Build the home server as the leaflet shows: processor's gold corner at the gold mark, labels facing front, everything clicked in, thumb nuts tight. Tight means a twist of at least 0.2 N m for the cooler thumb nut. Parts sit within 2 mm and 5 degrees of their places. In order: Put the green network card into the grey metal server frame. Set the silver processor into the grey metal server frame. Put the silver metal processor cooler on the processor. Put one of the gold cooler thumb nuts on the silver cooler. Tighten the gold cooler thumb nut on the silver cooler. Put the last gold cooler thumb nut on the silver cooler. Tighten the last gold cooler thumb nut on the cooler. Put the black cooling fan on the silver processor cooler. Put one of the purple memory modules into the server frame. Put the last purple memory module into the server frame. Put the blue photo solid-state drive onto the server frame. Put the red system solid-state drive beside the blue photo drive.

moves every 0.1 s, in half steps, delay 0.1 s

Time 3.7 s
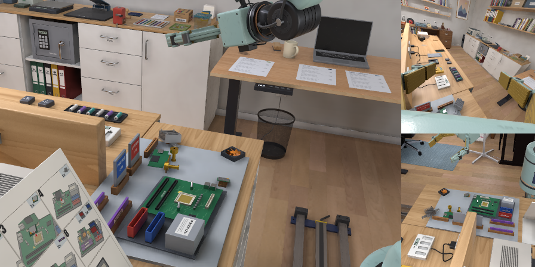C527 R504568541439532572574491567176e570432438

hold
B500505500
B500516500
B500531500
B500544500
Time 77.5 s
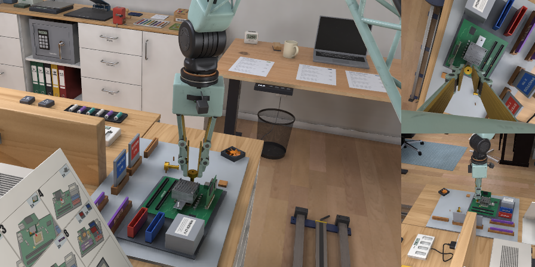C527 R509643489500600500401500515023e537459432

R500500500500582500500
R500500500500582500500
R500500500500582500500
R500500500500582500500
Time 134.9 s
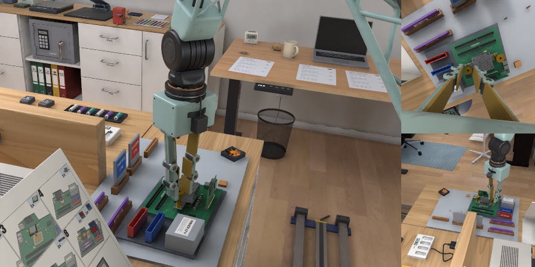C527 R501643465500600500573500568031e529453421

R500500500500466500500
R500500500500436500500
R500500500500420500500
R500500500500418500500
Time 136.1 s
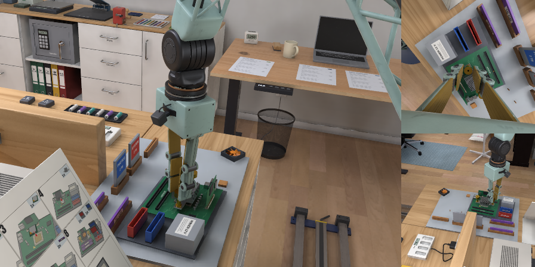C527 R501643465500600500429500571031e530452421

R500500500500418500500
R500500500500418500500
R500500500500418500500
R500500500500418500500
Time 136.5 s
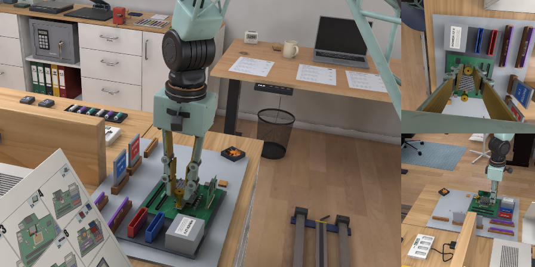C527 R501643465500600500402500517031e530452421

R500500500500418500500
R500500500500418500500
R500500500500418500500
R500500500500418500500
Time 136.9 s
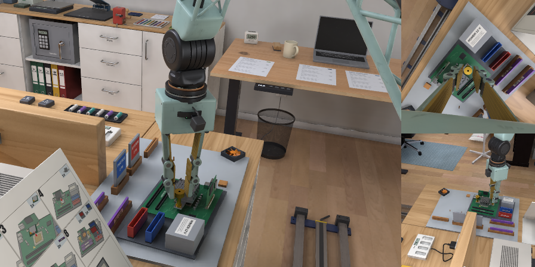C527 R501643465500600500409500458031e530453421

R500500500500418500500
R500500500502418499500
R500500500502418499500
R500500500500418500500
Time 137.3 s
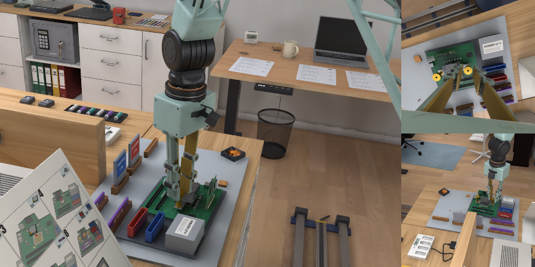C527 R501643465500600500450500414031e529452421

R500500500500418500500
R500500500500418500500
R500500500500418500500
R500500500500418500500
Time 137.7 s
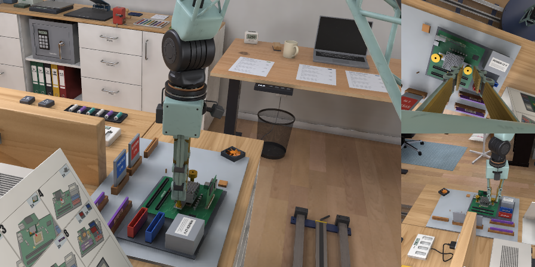C527 R501643465500600500508500400031e530453421

R500500500500418500500
R500500500500418500500
R500500500500418500500
R500500500500418500500
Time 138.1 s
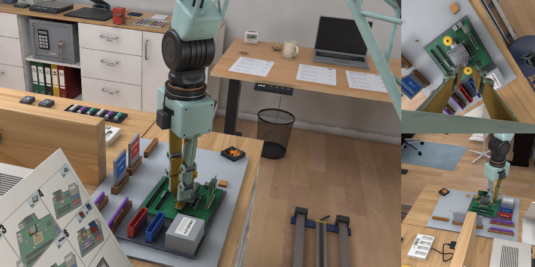C527 R501643465500600500564500423031e530453421

R500500500500418500500
R500500500500418500500
R500500500500418500500
R500500500500418500500
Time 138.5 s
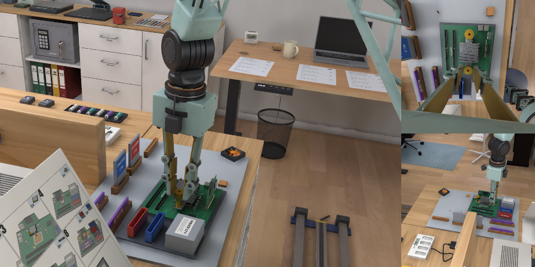C527 R501643465500600500596500473031e529453421

R500500500500418500500
R500500500500418500500
R500500500500424500500
R500500500500452500500
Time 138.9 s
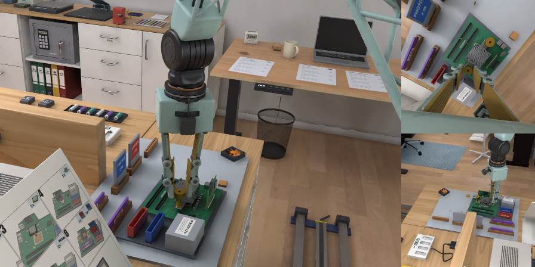C527 R501643465500600500595500532031e529453421

hold
hold
R500500500501500502469
hold
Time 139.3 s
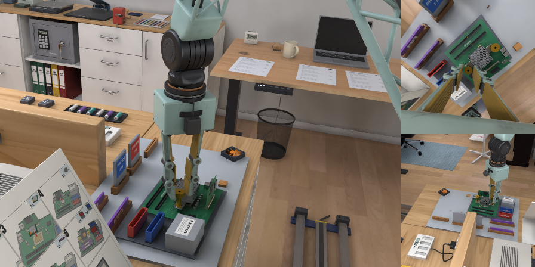C527 R501643465500600500592500540031e530453421

R500500500500500500500
hold
hold
hold
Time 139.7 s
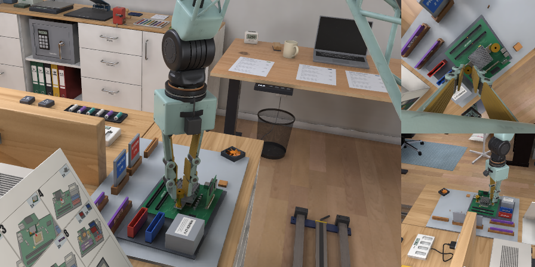C527 R501643465500600500592500540024e530453421

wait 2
R500500500500534500500
R500500500500568500500
R500500500500584500500
R500500500500582500500
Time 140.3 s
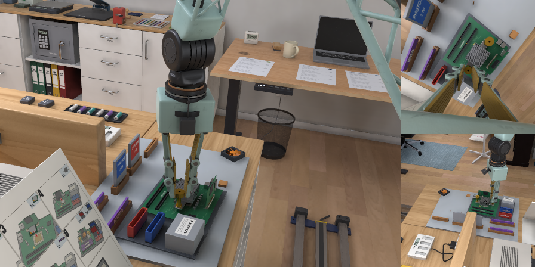C527 R501643465500600500600500501024e530452421

R500500500500582500500
R500500500500582500500
R500500500500582500500
R500500500500582500500
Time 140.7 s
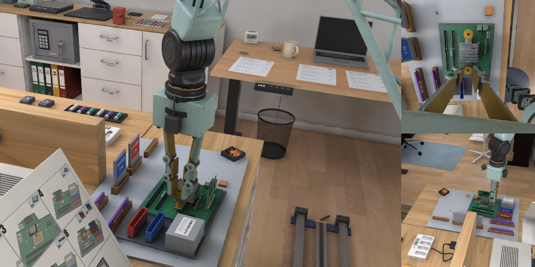C527 R501643465500600500583500444024e530452421

R500500500500582500500
R500500500500582500500
R500500500500582500500
R500500500500582500500
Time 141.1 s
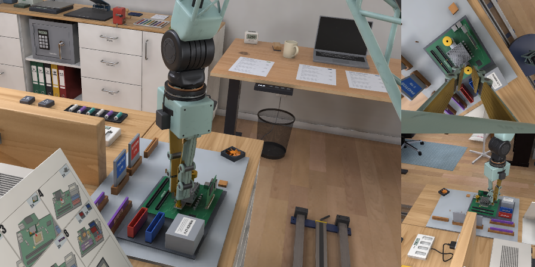C527 R501643465500600500536500407024e529452421

R502500499498582501500
R502500499498584501500
R502500499500584500500
R502500499499582498500
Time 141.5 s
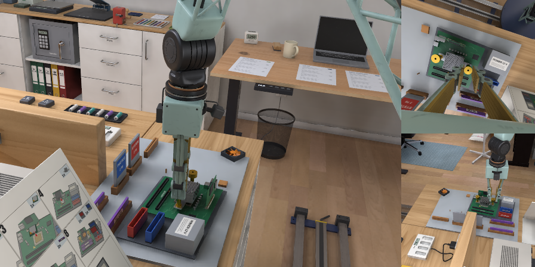C527 R501643465500600500475500403024e530452421

R502500499499582498500
R502500499500582500500
R502500499500582500500
R502500499500582500500
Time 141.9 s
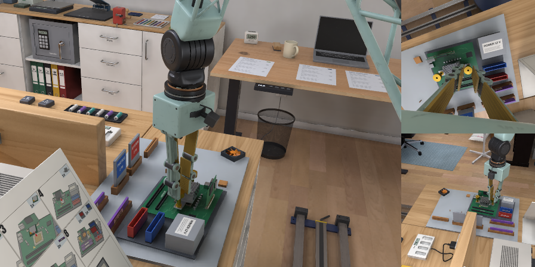C527 R501643466500600500424500434024e529453421

R500500500498582501500
R502500499498582501500
R499500498500582500500
R499500498500582500500
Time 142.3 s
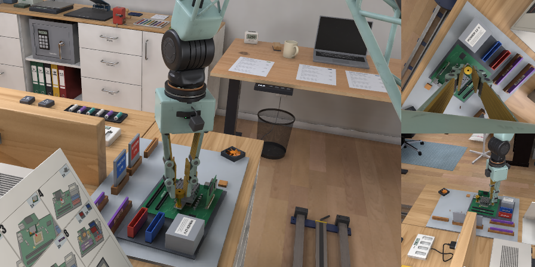C527 R501643466500600500401500489024e529453421

R499500498500582500500
R500500500498582501500
R499500498500582500500
R500500500500582500500
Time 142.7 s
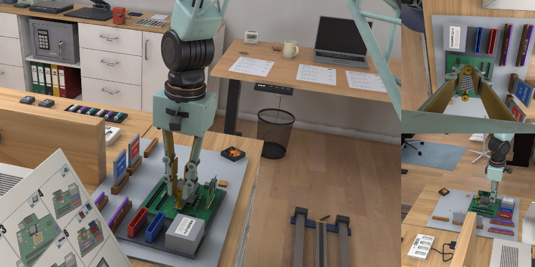C527 R501643466500600500412500548024e529453421

R499500498500582500500
R500500500499582503500
R499500498501582502500
R500500500500582500500
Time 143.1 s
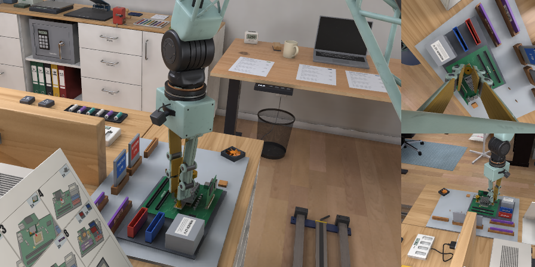C527 R501643466500600500456500590024e530453421

R499500498500582500500
R500500500501582502500
R499500498501582502500
R500500500500582500500
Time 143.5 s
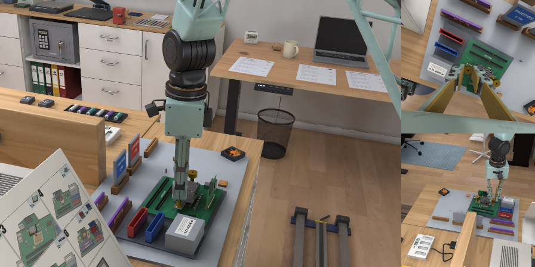C527 R501643465499600500515500599024e530452421

R500500500499582498500
R500500500498582501500
R498500501498576501500
R500500500500548500500
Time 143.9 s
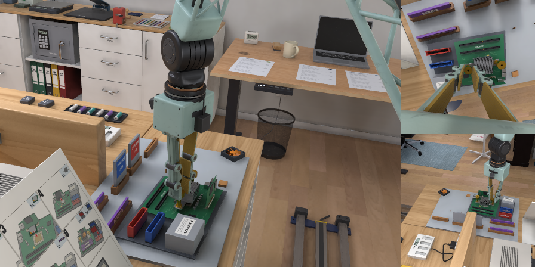C527 R501643465500600500568500573024e529453421

hold
hold
R500500500501500502500
hold
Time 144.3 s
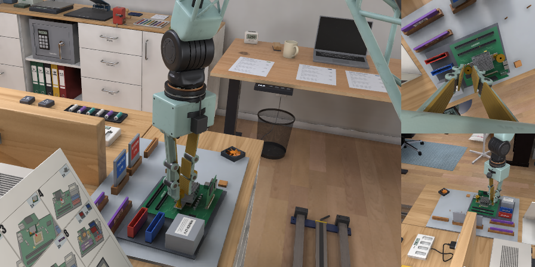C527 R501643465500600500574500568024e529453421

hold
R500500500499500498510
R500500500499500498507
hold
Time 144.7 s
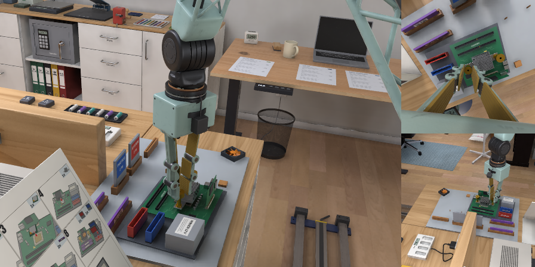C527 R501643465500600500574500568029e529453421

hold
R500500500500494500500
R500500500500466500500
R500500500500434500500
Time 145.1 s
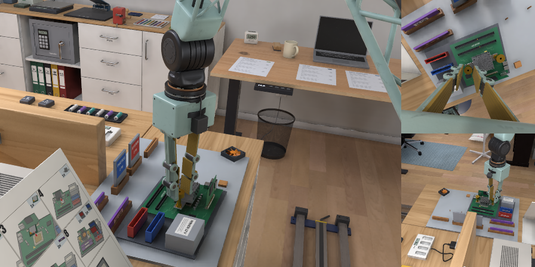C527 R501643465500600500567500575031e529453421

R500500500500420500500
R500500500500418500500
R500500500500418500500
R500500500500418500500
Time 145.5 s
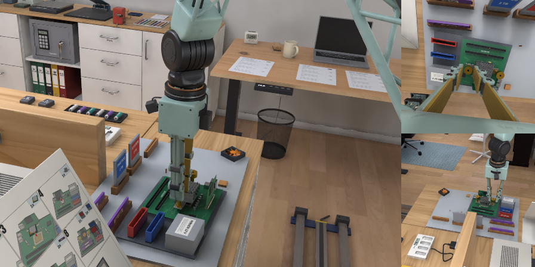C527 R501643465500600500513500599031e529453421

R500500500500418500500
R500500500500418500500
R500500500500418500500
R500500500500418500500
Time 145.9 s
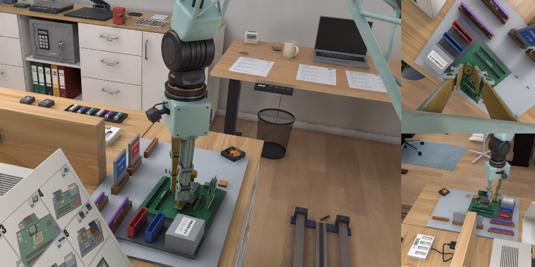C527 R501643465500600500454500589031e529453421

R500500500500418500500
R500500500500418500500
R500500500500418500500
R500500500500418500500
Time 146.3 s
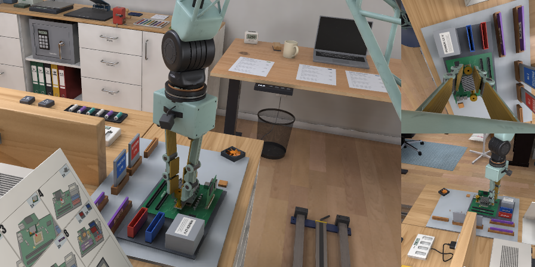C527 R501643465500600500411500546031e529453421

R500500500500418500500
R500500500500418500500
R500500500500418500500
R498500501500418500500
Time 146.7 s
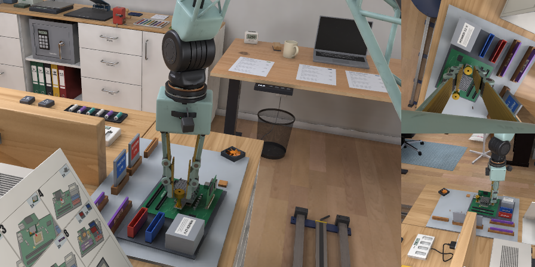C527 R501643465500600500401500487031e530453421

R500500500500418500500
R500500500500418500500
R500500500500418500500
R500500500500418500500
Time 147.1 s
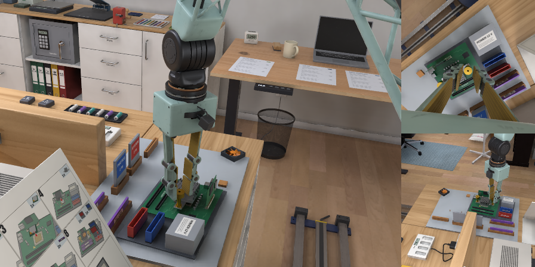C527 R501643465500600500426500433031e530453421

R500500500500418500500
R500500500500418500500
R500500500500418500500
R500500500502418499500
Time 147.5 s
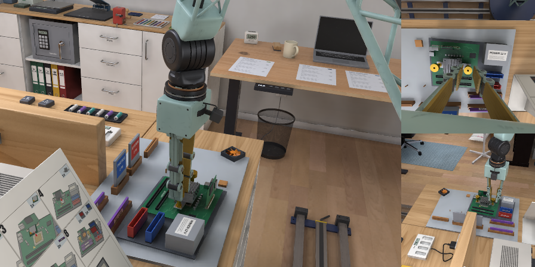C527 R501643465500600499478499402031e530453421

R500500500502418499500
R500500500500418500500
R500500500500418500500
R500500500500418500500
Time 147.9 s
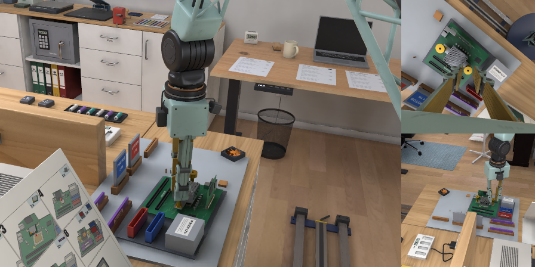C527 R501643465500600500538500407031e529453421

R500500500500418500500
R500500500500418500500
R500500500500418500500
R500500500500418500500
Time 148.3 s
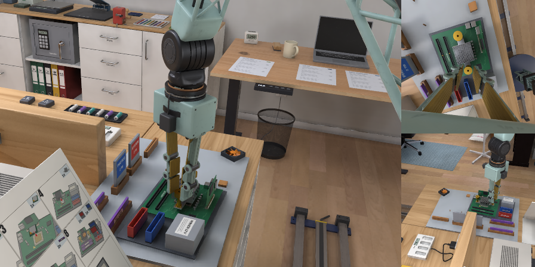C527 R501643465500600500584500446031e529453421

R500500500500418500500
R500500500500418500500
R500500500500418500500
R500500500500418500500
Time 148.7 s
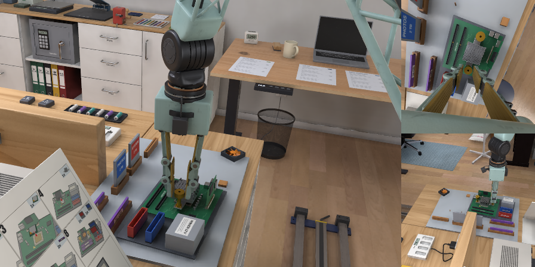C527 R501643465500600500600500504031e529453421

R500500500500424500500
R500500500500452500500
R500500500500482500500
hold
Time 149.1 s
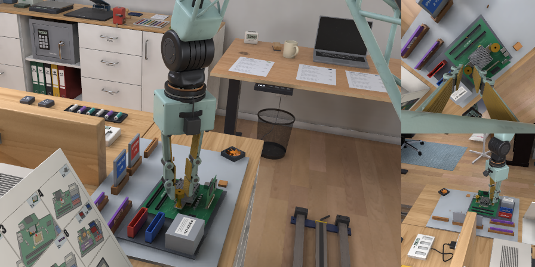C527 R501643465500600500592500540031e529453421

R500500500500502500469
hold
hold
hold
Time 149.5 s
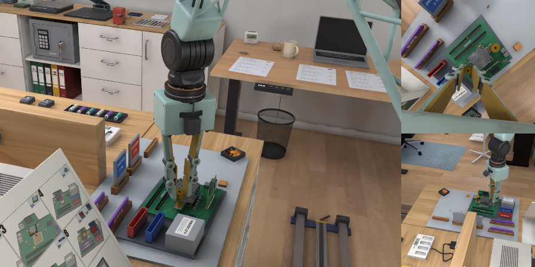C527 R501643465500600500592500539024e529453421

hold
hold
R500500500500534500500
R500500500500568500500
R500500500500582500500
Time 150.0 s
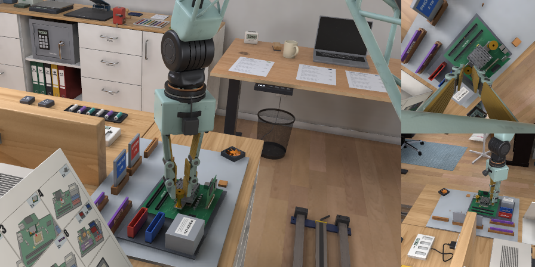C527 R501643465500600500599500516024e529453421

R500500500500582500500
R500500500500582500500
R500500500500582500500
R500500500500582500500
